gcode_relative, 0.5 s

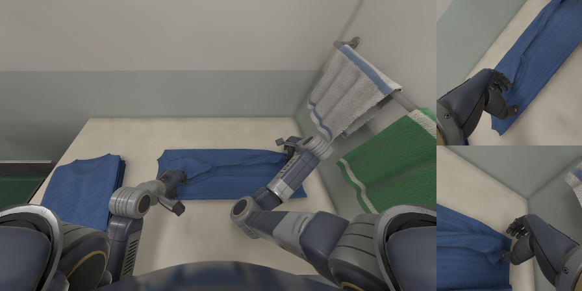R 480 -328 865, 0 0 -100, 96 -27 0, 45, tips 15 17 124, 21 77 125, 4 77 126, -13 77 122, -28 79 109. L 299 152 890, 0 0 -100, -94 33 0, 45, tips 15 -17 124, 21 -77 125, 4 -77 125, -13 -77 121, -28 -79 109. Base. Head 0 54. Camera 105 0 1454, 58 0 -81, 0 -100 0

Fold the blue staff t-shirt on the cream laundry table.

T1 G91 G1 X2.3 Y-0.5 Z-4.2 A0.0 B0.1 C-0.2 S43.7
T1 M100 (index) 0.0 -1.1 0.0
T1 M100 (middle) 0.0 -1.1 0.0
T1 M100 (ring) 0.0 -1.1 0.0
T1 M100 (little) 0.0 -1.1 0.0
T2 G91 G1 X0.0 Y0.0 Z0.0 A0.0 B0.0 C0.0 S45.4
